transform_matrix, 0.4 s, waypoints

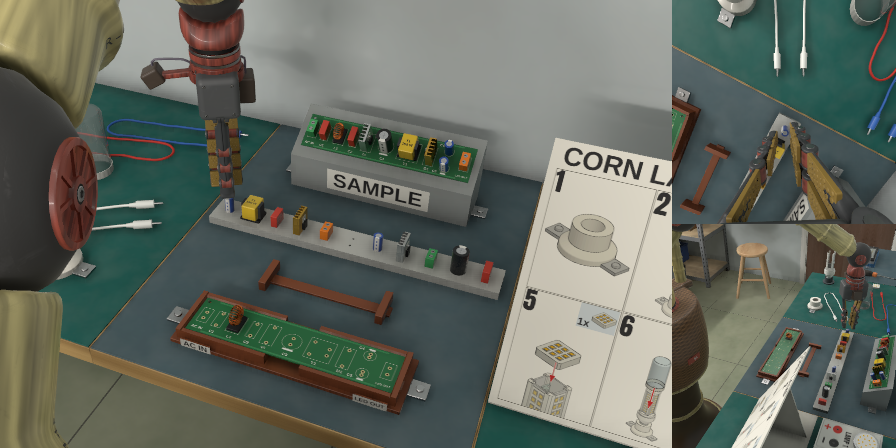R 668 391 930, 0 0 -100, 74 68 0, 20. Camera 54 -182 1520, 66 41 -63, 55 -84 2
matrix: -0.677 0.736 0.002 0.668 0.736 0.677 0.001 0.391 -0.001 0.002 -1.000 0.930; gripper: 0.020

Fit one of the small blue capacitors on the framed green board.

matrix: -0.683 0.731 0.001 0.669 0.731 0.683 0.000 0.391 -0.001 0.001 -1.000 0.905
